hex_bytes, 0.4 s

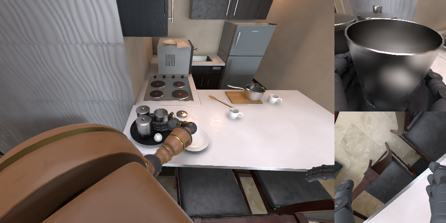R 631 529 196, 0 100 0, -70 0 72, 126, tips 0 -75 145, 23 74 147, 0 74 147, -23 74 147. L -43 628 676, -79 25 56, 58 0 81, 112, tips 0 65 145, 23 -64 147, 0 -64 147, -23 -64 147. Camera 1643, 0 63 78, 100 0 0

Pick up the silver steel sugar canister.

8008008008008008000008008008008008008008008008008008008007FA7FC8368008008002018007D980180081A80180081A80180081A801
